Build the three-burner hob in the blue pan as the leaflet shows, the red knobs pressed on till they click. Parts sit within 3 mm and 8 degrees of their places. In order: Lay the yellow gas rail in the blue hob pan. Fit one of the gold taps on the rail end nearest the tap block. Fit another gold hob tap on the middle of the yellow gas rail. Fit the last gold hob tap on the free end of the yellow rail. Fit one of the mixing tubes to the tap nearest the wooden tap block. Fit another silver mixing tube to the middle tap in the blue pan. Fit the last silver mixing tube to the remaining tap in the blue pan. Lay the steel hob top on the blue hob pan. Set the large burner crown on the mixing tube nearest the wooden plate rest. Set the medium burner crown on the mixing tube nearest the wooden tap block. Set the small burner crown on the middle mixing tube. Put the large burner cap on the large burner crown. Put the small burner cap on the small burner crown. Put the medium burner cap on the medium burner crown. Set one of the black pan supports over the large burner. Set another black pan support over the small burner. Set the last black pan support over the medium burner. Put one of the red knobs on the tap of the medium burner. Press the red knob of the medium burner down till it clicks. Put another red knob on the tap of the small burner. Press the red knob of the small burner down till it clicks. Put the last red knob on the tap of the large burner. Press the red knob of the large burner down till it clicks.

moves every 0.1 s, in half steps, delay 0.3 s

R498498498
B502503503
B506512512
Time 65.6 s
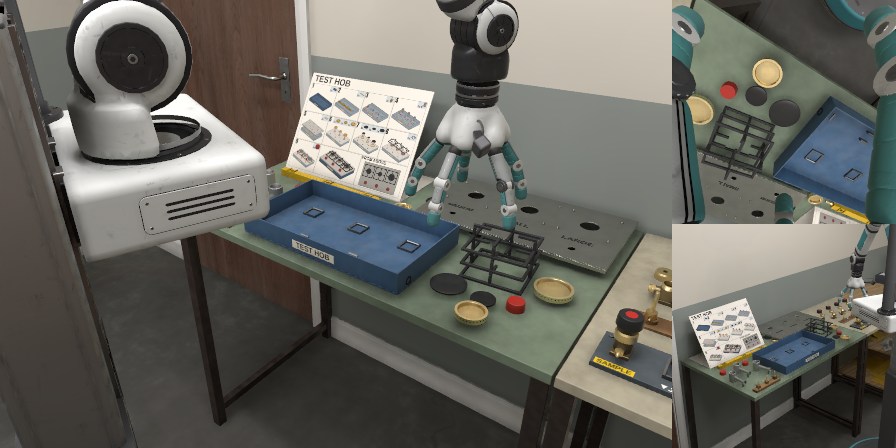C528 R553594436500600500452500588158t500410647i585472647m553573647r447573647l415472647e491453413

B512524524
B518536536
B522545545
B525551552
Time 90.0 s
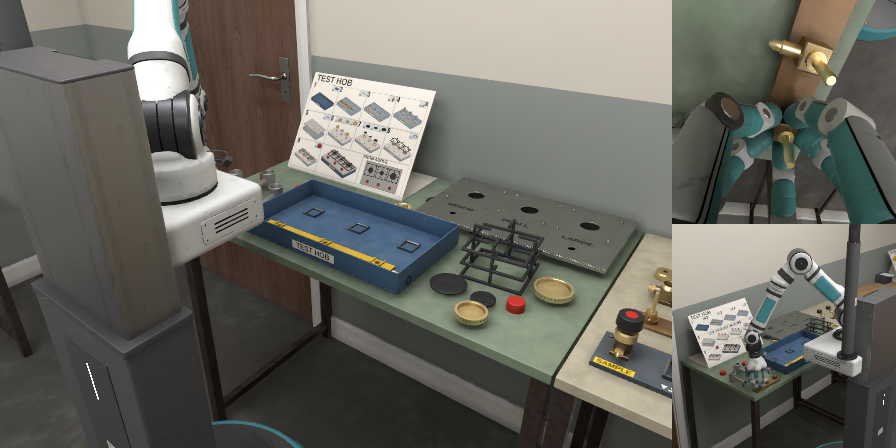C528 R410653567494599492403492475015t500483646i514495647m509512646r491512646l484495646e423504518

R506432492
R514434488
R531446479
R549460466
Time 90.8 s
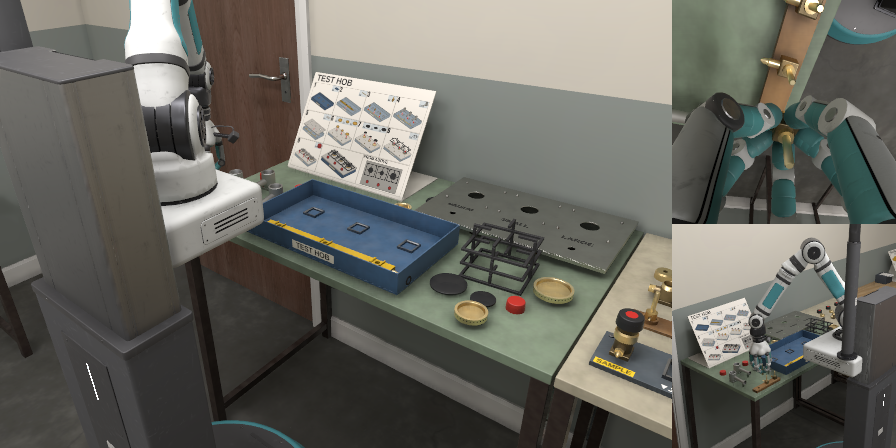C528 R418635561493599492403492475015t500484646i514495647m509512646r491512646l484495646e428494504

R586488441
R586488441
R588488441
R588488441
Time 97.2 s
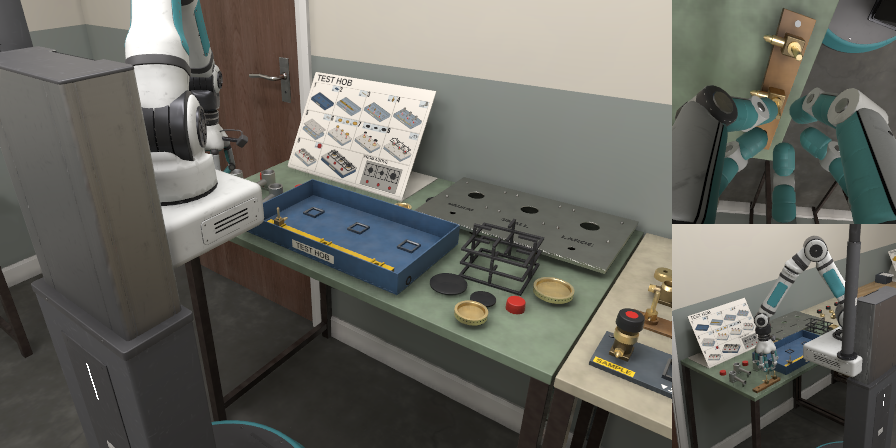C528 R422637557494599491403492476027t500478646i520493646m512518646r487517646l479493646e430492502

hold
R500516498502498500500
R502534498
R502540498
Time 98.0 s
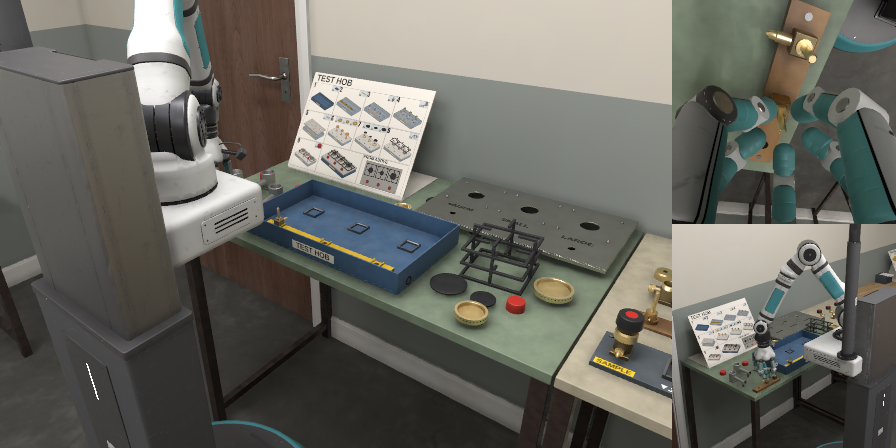C528 R421646557494599492403492475028t500478646i521493646m513518646r487518646l479493646e429497508

R500504498
hold
Rt500501500i499500500m499499500r501499500l501501500
Rt500505500i496501500m498496500r502497500l504502500
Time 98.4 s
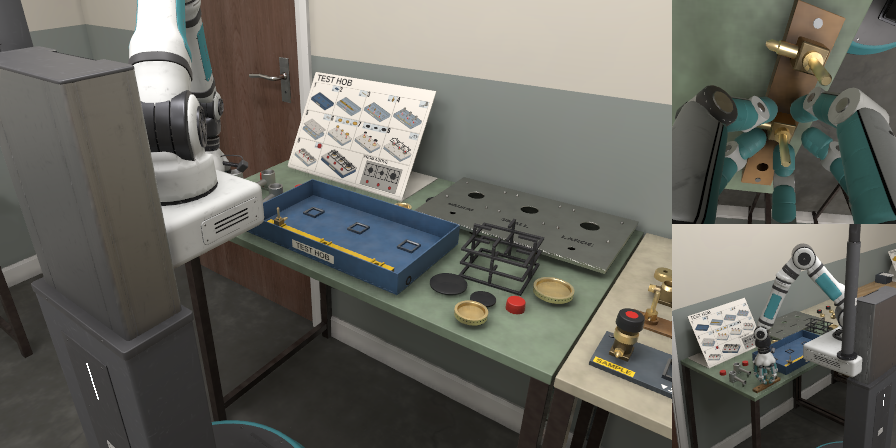C528 R421652557494599492403492475028t500478646i521493646m513518646r487518646l479493646e429500513

Rr503497500
Rt500505500i496502500m497496500r503496500l504501500
Rt500499500i496502500m497496500r503496500l500499500
Ri496502500m497496500r503496500l499499500
Ri495501500m497496500r499500500
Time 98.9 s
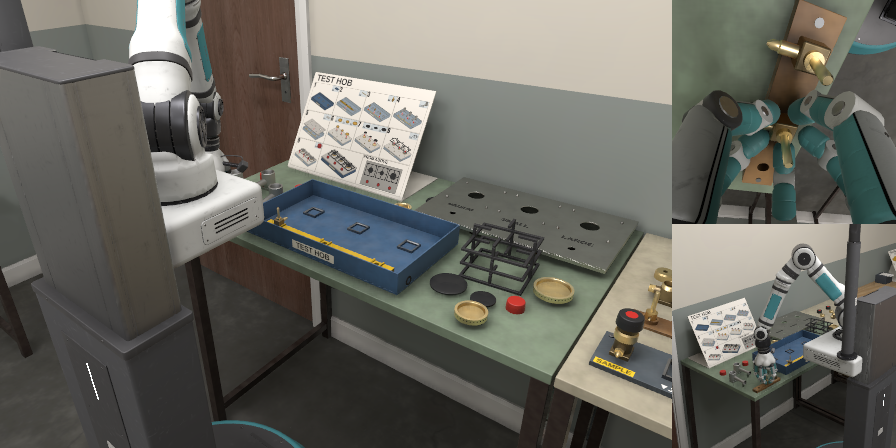C528 R421652557494600492403492475022t500481647i518494646m511515647r489515646l481494647e429500514

Rt500504498i496501498m497497498r503496497l504502498
Rt500510496i489504493m493490493r508490493l513504494
Rt500513494i485505490m491487490r511486490l517506491
hold
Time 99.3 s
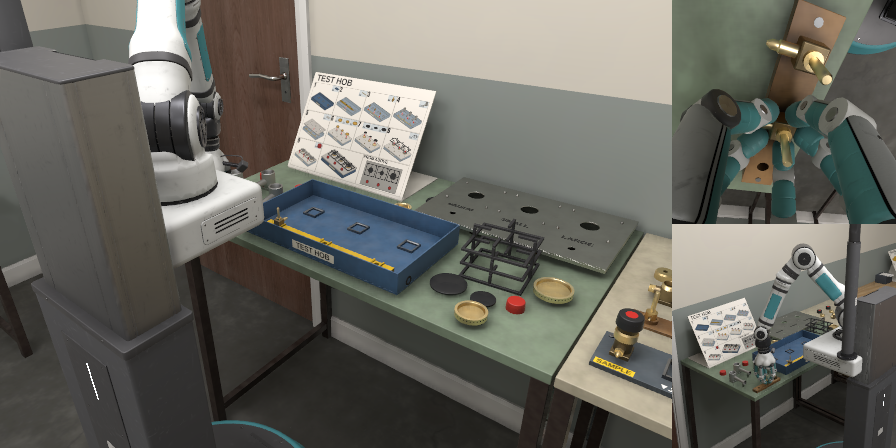C528 R421652557494599492403492475019t500480647i515495647m509512647r489514647l480493647e429500513

hold
R500470498l514505492
R502442498
R506430492
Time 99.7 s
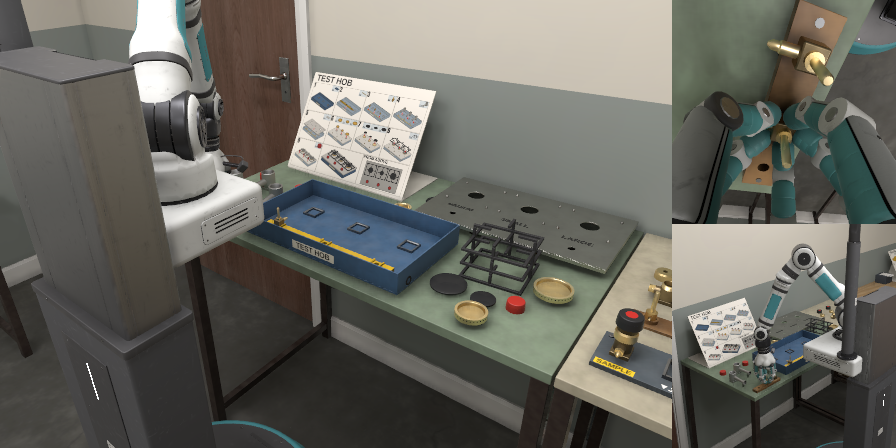C528 R421653557494600492403492475016t500482646i513495646m508511646r490512646l483494646e429500514

R514434486
R535446475t500513493i485506490m490486489r512486489l516506490
R553460460t500514492i483507488m489484487r513484488l518507489
R572474446t500516491i481508486m488482485r514482486l520507487
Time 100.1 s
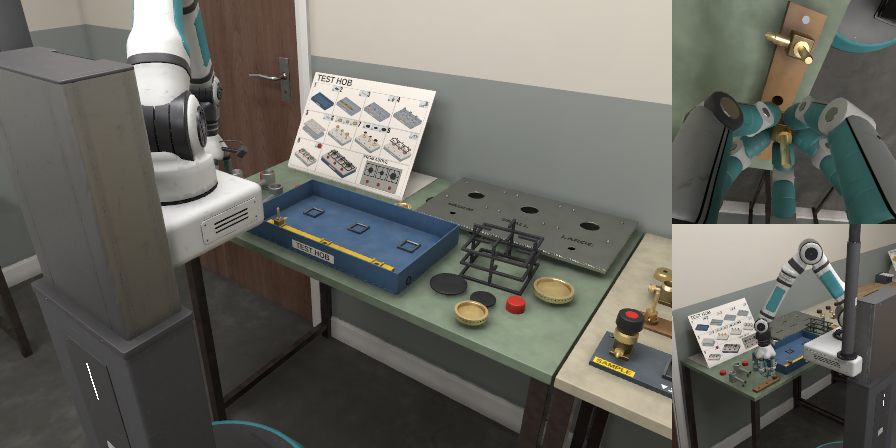C528 R422641557494600492403492475016t500482646i513495646m508511646r490512646l483494646e430495506

R584482441i481507487
R588486437m488482486
R588486437
R588486437
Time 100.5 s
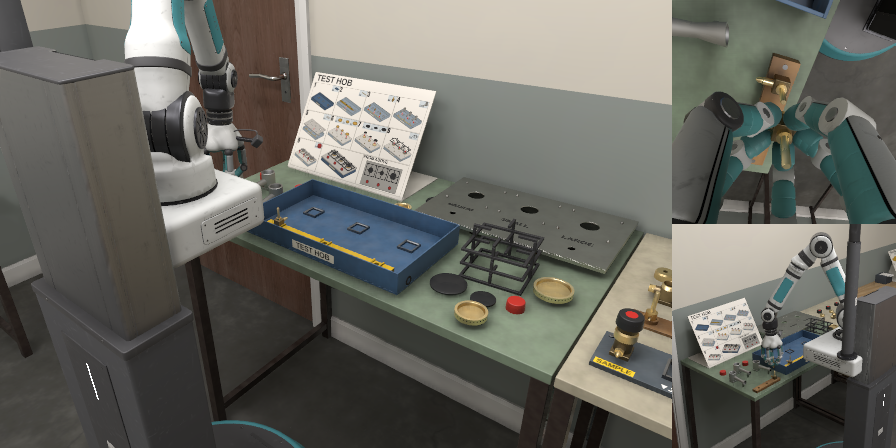C528 R435634548493599492403492475015t500483646i513496646m508511646r490512646l483494646e434489494

R588486437
R588486435
R588486435
R588484437
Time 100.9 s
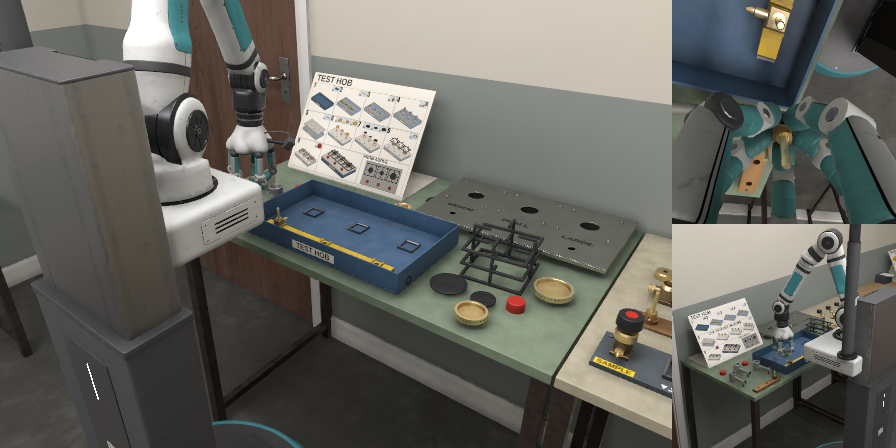C528 R454631534493599493403491475015t500483646i513496646m508511646r490512646l484494645e440485484

R588484437i482508487r515483486l519508488
R590486437
R588488437
R580494443m488483487
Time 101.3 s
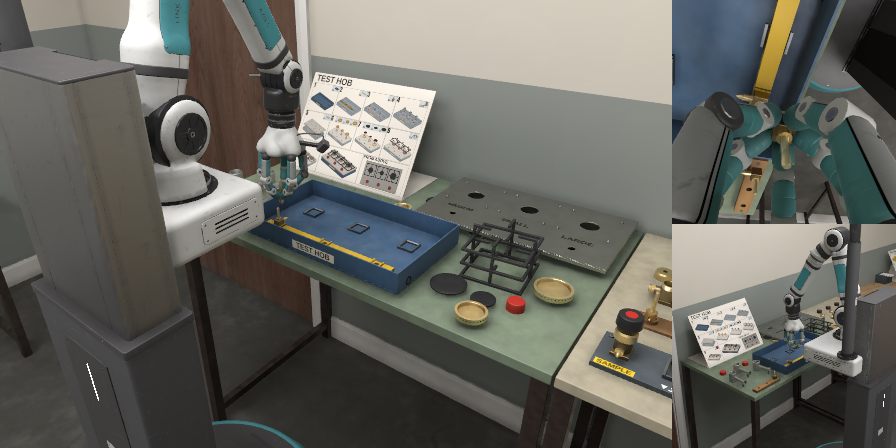C528 R473628521493599493403491475015t500483646i513496646m508511646r490512646l484494645e443484476

R566504452
R541524471
R516540489
R504528498498500500500
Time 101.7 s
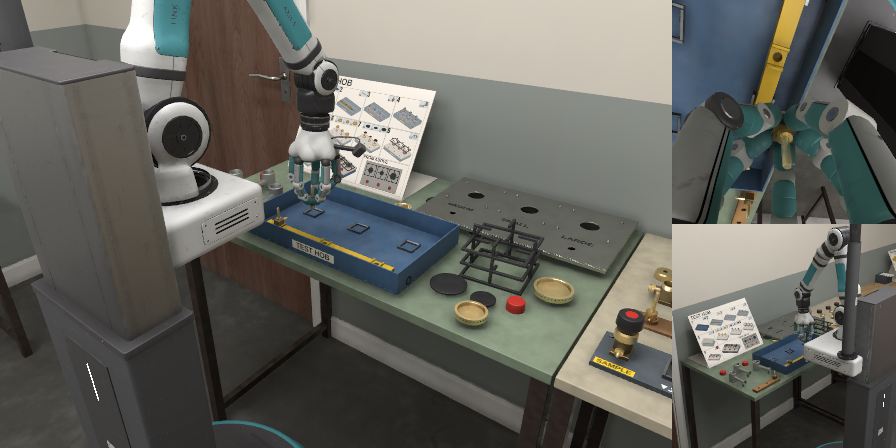C528 R491626508493599493403491476015t500483646i513496646m509512646r491513646l484495645e447484472

R500508500
Rt501513493i485507490m489485489r513485488l515506491
R500498498500500498500t501510494i488506492m491488491r511488491l512505493
Rm491487491
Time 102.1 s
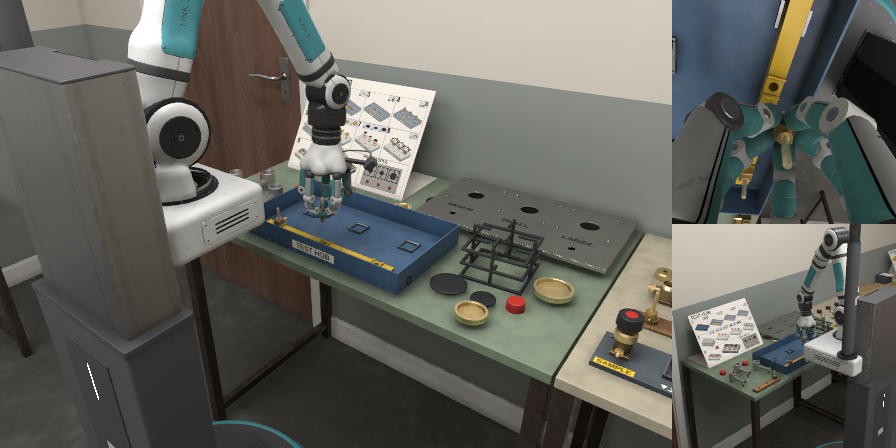C528 R495632506493599492403491476015t500483646i513496646m509512646r491513646l484495645e453486475

Rt501511494
R500502498t501511494
R500520500
R500538502500502500500
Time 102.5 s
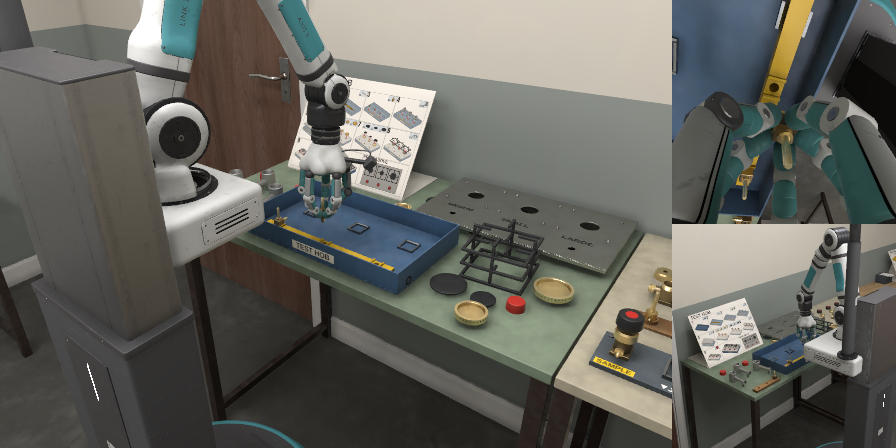C528 R495632506494599492403492476016t500483646i514496646m509512646r491513646l484495645e453486475

R502546502
R502544500500502500500t501511494i486507492m489486490r512486490l513506493
R500534500t501513493i484508490m488484488r513485488l515506491
R498522498t501515492i482509488m487482486r514483486l517507489
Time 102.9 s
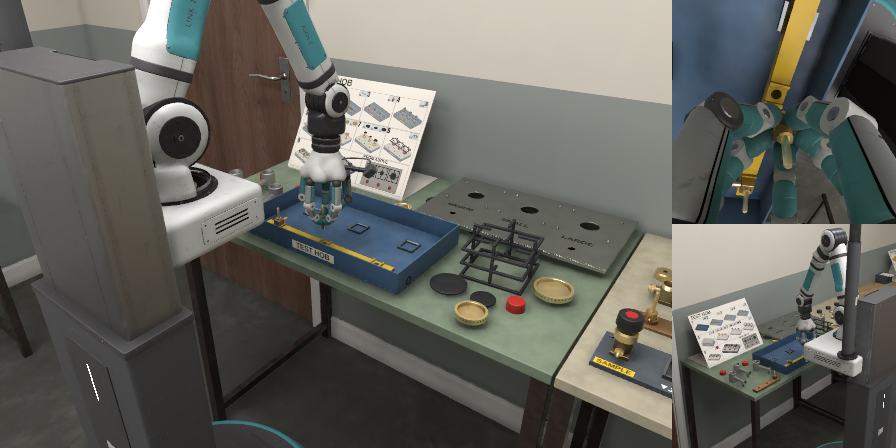C528 R495638506494599491403492476016t500483646i514496646m509512646r491513646l484495645e457487478

R498516498t501513493i484508490m488484488r513484488l515506491
R500516498t501510494i487507492m490486490r511487490l512505493
R500518498t501510494
R500516498t501510494
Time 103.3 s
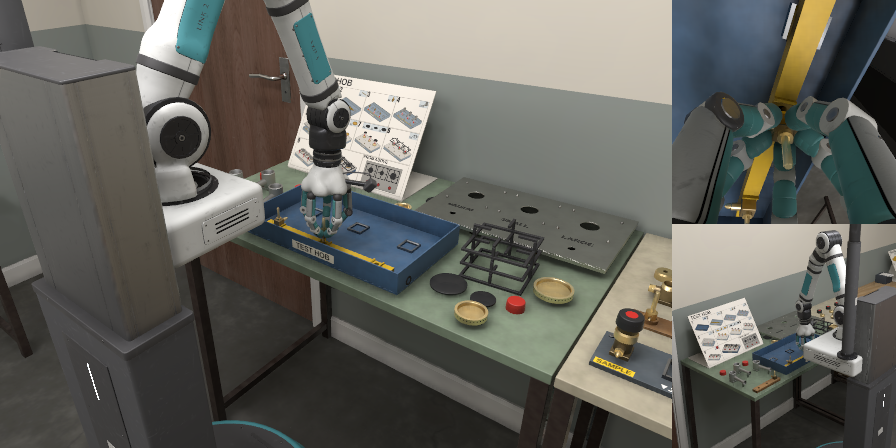C528 R495644507493599491403492477016t500484646i514496646m509512646r491513646l484495645e463491484

R500510498t501510494
hold
Rt501511494i486507491m489485489r512486489
Rt501513493i484508489m488484487r513484488l515506491
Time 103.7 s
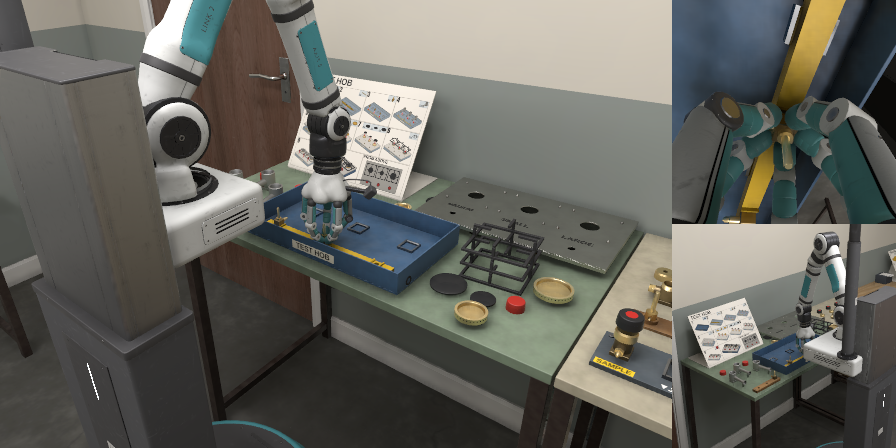C528 R495649507493599491403492477016t500483646i514496646m509512646r491513646l484495645e467493486

Rt501514492i482509488m486482486r514483486l517507490
Rt501515491i481509487m486481485r515482485l518507489
Rt501510495i487507492m490487491r511487491l513505493
Rt500503499i496502498m497496498r503496498l504501498
Rt500499500i501500500m500501500r499500500l499500500
Rr500501500
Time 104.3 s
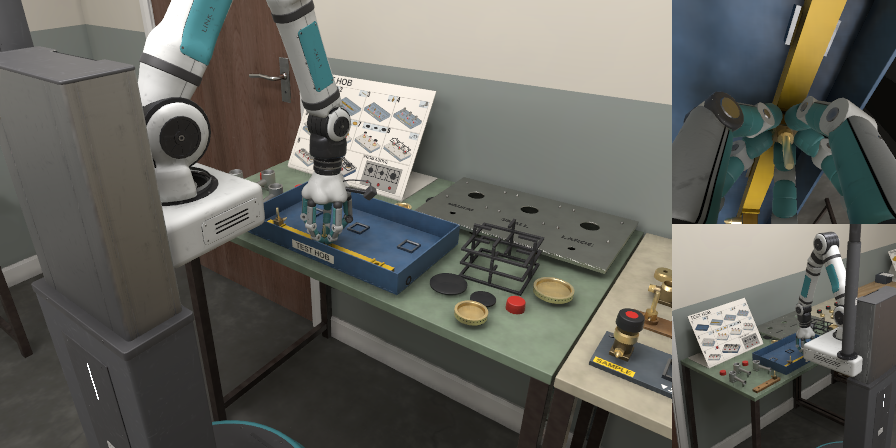C528 R495649507493599492403492477015t500484645i514496646m509512646r491513646l484495645e467493486

Rt500499499m500500499r500500499l499500499
Ri501500500m501501500r500501500l499500500
Rt500497500i503499500m502503500r498503500l497499500
R498500496t500496500i504499499m503504500r498504499l496498500
Rm504505500r498503499l496498500
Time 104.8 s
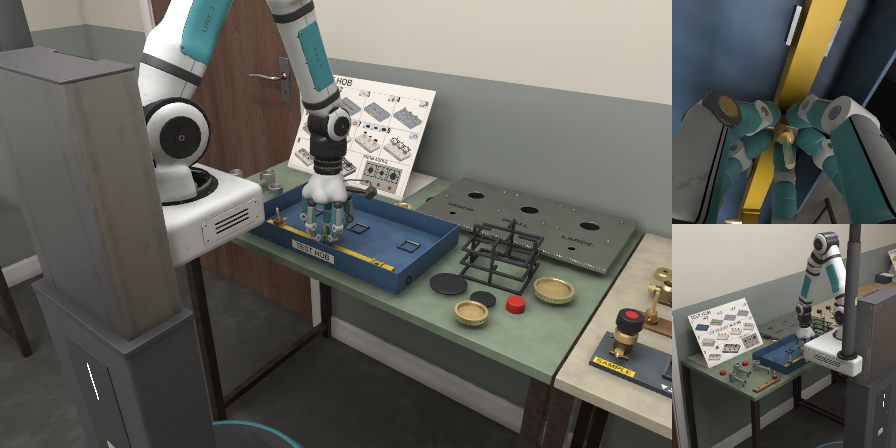C528 R495649507494599492403492477019t500482646i516496646m510513647r490515647l482495645e467493486

Rt500499500r499501500l499499500
Rt500501500m505506502l501501500
R498498496i500500501m505507503l502501500
Rm506507503
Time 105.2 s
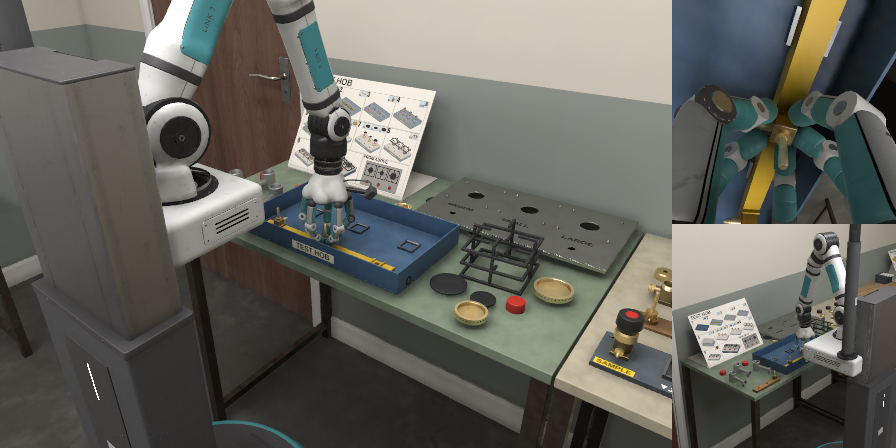C528 R495649507494599491403492477024t500478646i519495645m509513644r488518646l479493645e467493486

R498496498m506508503
R498496498m506508504
hold
hold
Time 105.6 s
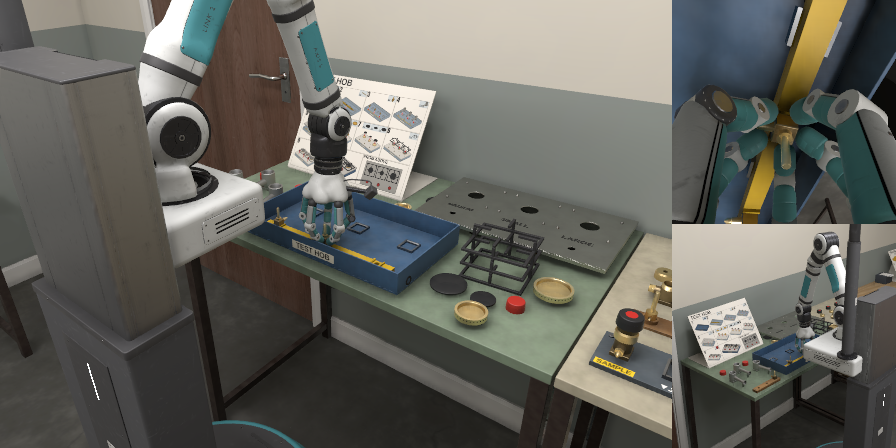C528 R495649507494599491403492477025t500479646i520494646m510514644r488518646l480494645e467493486

hold
R498496496m503503502
R500474498
R500450502m502502502
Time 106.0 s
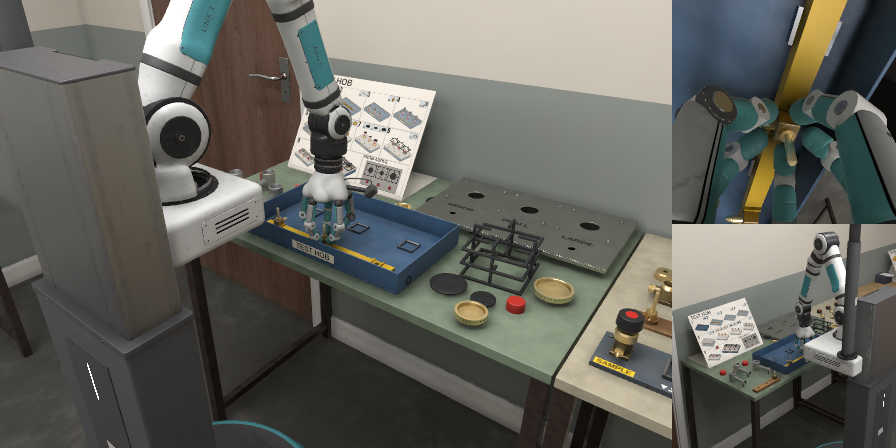C528 R495648507494599491403492477028t500479646i519494646m513518646r488518646l480494645e466493486

R496440508500504500500t500499500i502499500m500500499r499501500l499500500
R486444514500510500500t500500501m498498498r499500500l500500501
R465458525500522498500t500499501l499499501
R443472536498532498500m498499499
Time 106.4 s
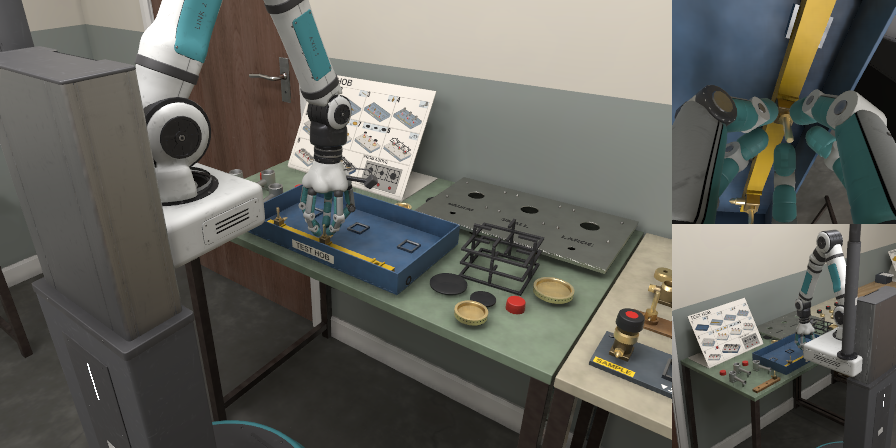C528 R495641508494599492403492477030t500479646i519494646m516521648r488518646l480494645e462490483

R426486548496540498500m499499500
R418494553496546496500
R414498553498550496500
R412498553498550498500
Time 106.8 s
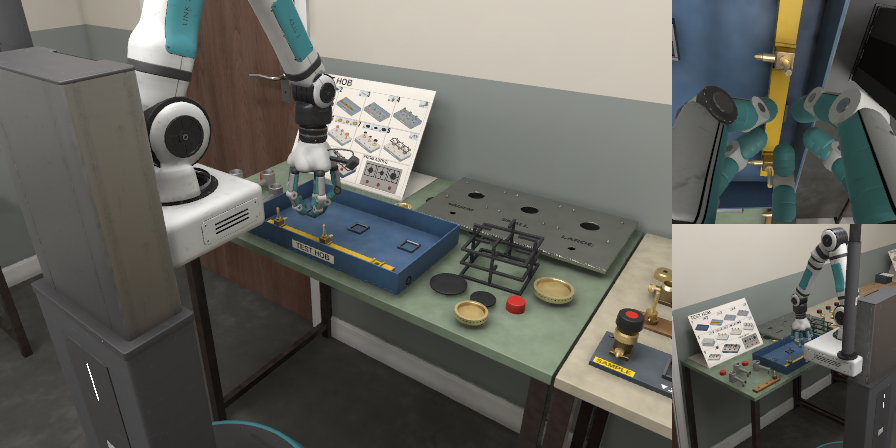C528 R486633514494599492400493496029t500478646i521494646m514519646r487518646l479493646e452486478

R412498553498550498500
R412498553498548498500
R412498555498548498500
R414498555498550498500
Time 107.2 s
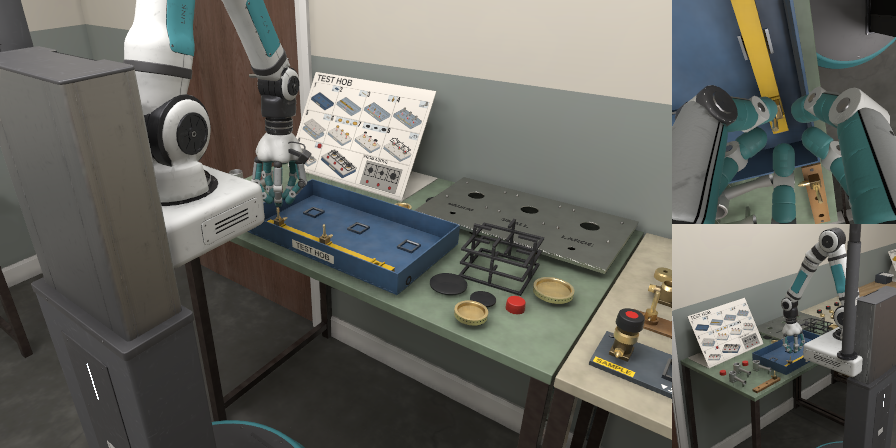C528 R467633526494599491405497532029t500478646i521494646m514518647r487518646l479493646e445485481

R414498553498550498500
R416498553498548498500
R424504548500542498500
R439516536500534498500
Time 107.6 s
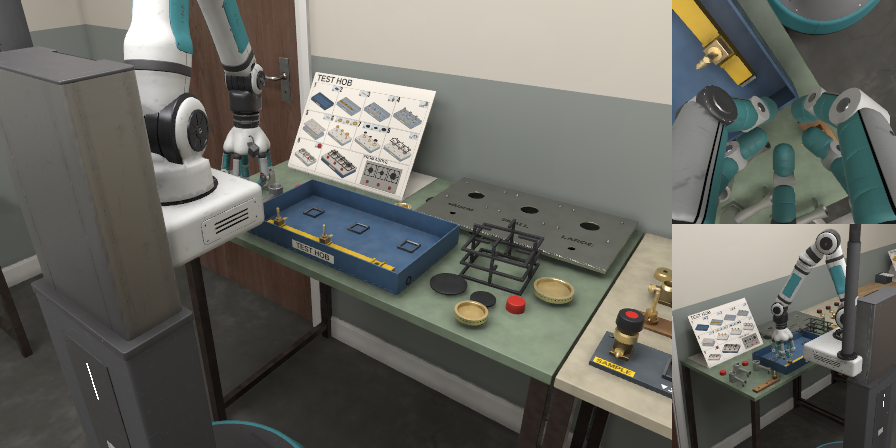C528 R448632538494599491423501564029t500478646i521494646m513518647r487518646l479493646e440486486

R465530521500522500500
R488538508
R500528500
hold
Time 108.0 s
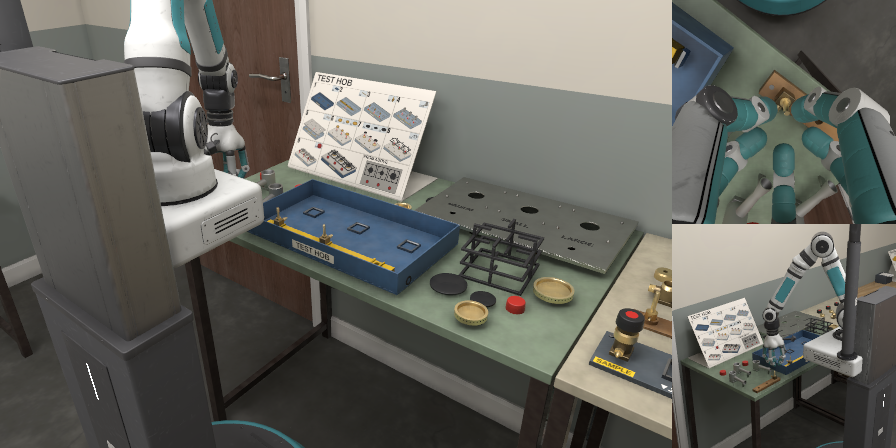C528 R432635547494599491445504583029t500478646i521494646m513518647r487518646l479493646e434488493

hold
hold
R500516498500504500500
R502534500500506500500
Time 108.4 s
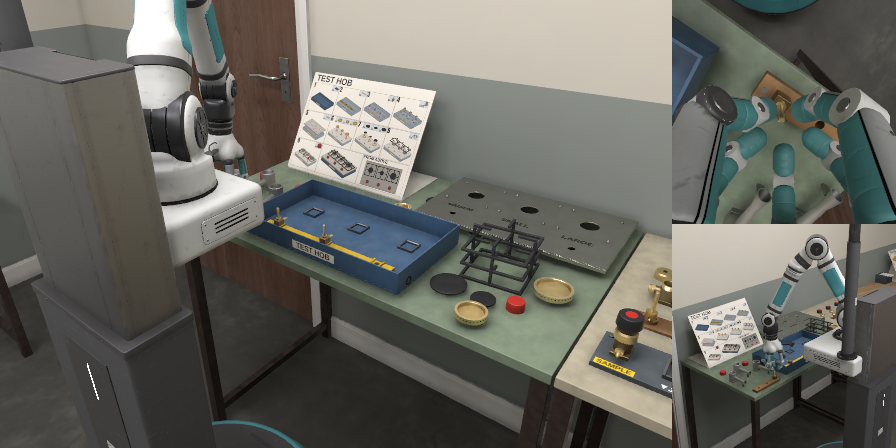C528 R432640548494599492446504584029t500478646i521494646m513518647r487518646l479493646e434491499

R502540500
R502538500
R500536498
R500532498
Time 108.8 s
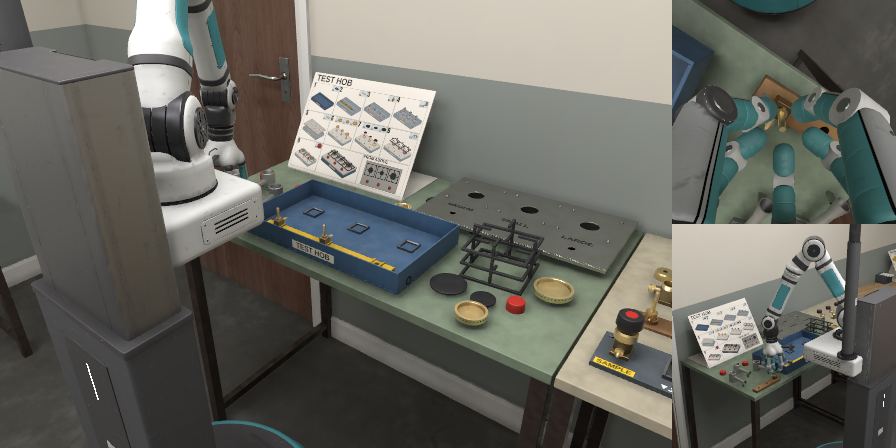C528 R432643548493599492448504586029t500478646i521494646m513518647r487518646l479493646e434493502

R500518498
hold
R500498496
Rt500501500i499500500m499499500r501499500l501500500
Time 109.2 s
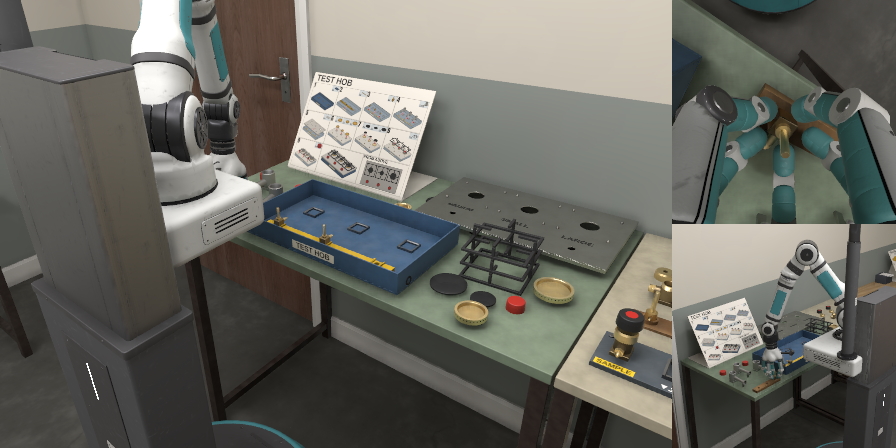C528 R432652548493599492449504586029t500478646i521494646m513518647r487518646l479493646e435497509

Rt500505500i496501500m497496500r503497500l504501500
hold
Rt500505500i495501500m497496500r503496500l504502500
Rt500505500i495501500m497496500r503496500l502501500
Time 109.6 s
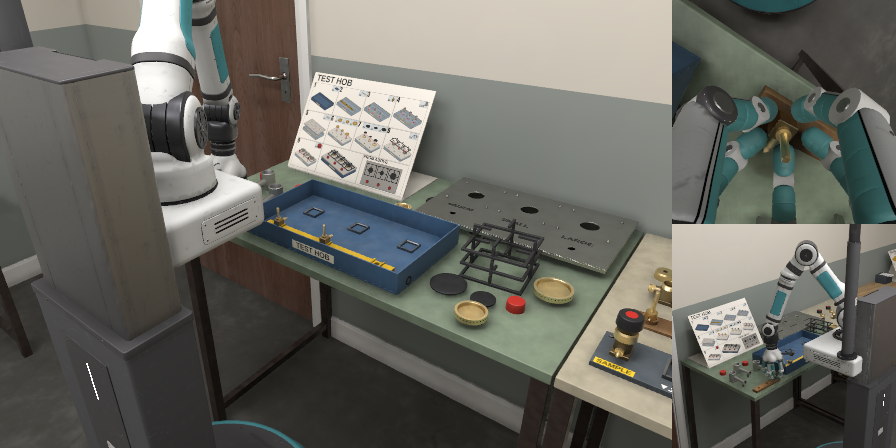C528 R432652548493599492449504586028t500478646i521494646m513518647r487517646l479493646e435498510

Rt500505500i495501500m497496500r499500500l499500500
Rt500499500i495502500
Rt500506496i492503495m495493495r506491495l509503495
Rt500512493i485505490m490486490r512484490l518506491
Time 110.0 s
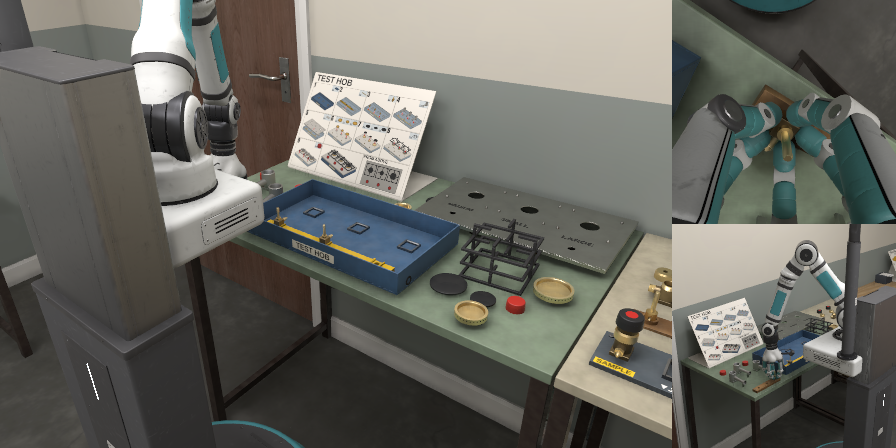C528 R432652548493599492449504586019t500484647i516495647m510514647r489515647l482494647e435498510

Rt500513493m491486490
Rr511487491l515505492
Rl514504492
hold
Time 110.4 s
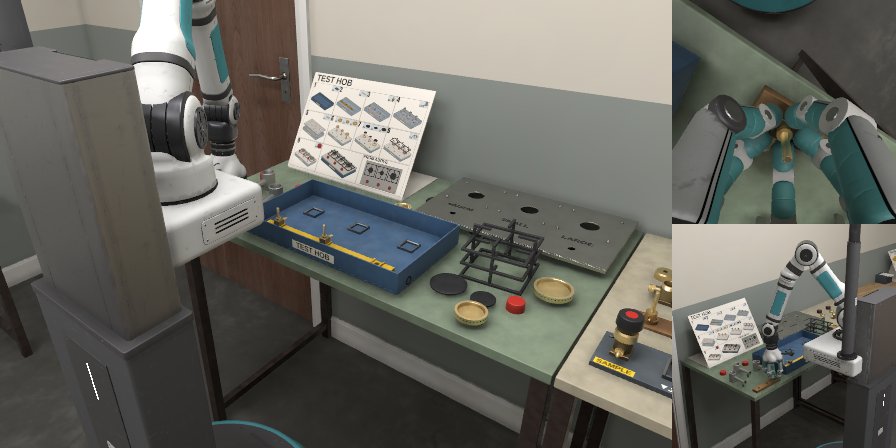C528 R432652548493599492449504586016t500485646i514495646m508512647r490513646l484495646e435498510

hold
R500472498
R500444496
R506432492
R514436488
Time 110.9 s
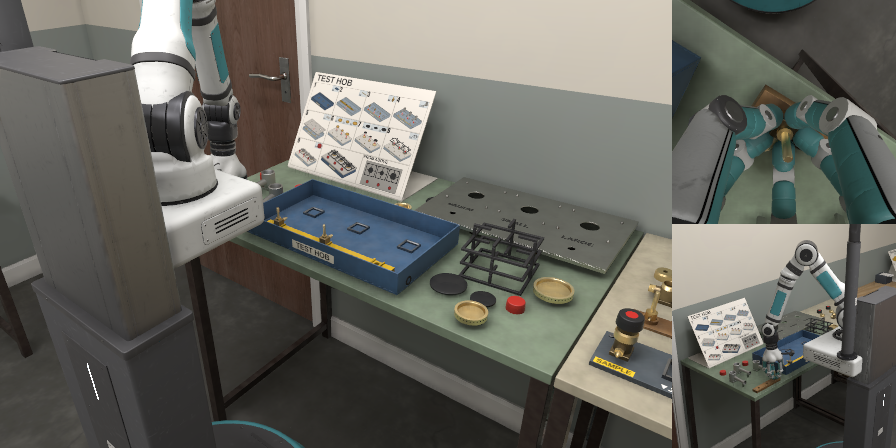C528 R432652548493599492449504586015t500485646i514495646m509512647r490513646l484495646e435498510

R533448477t500513493i483505489m490485489r512486490l516504491
R551460462t500515492i481506487m489483487r513484488l518505489
R568474448t500516490i479507485m488481485r515482486l520505487
R580484439
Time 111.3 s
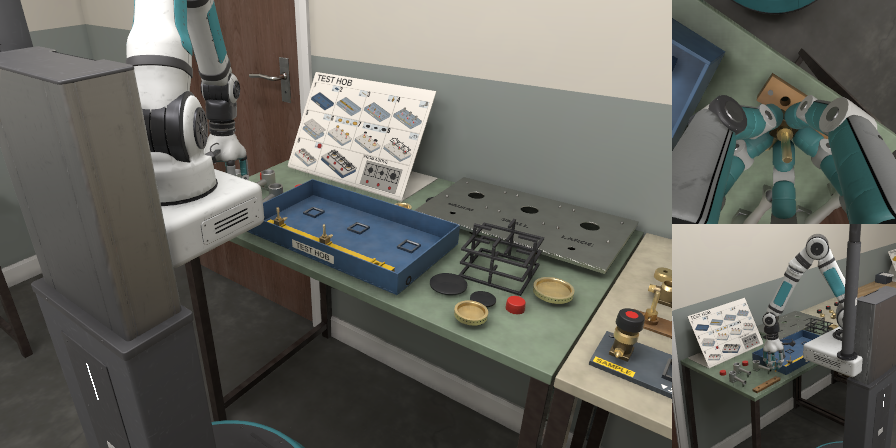C528 R434638547493599492449503586015t500485646i514495646m509512647r490513646l484495646e435491498

R584488435i479507486l520505488
R586488435r514483487
R586488437
R586488437500498498500
